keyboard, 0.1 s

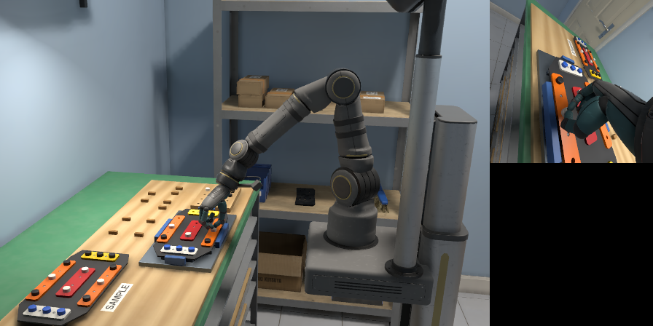R -81 559 1212, -1 100 0, -82 -1 -58, 0, tips 14 30 90, 16 43 91, 6 37 63. Base. Camera 608, 0 30 96, 100 -1 0

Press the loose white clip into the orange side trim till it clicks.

> d1 f4
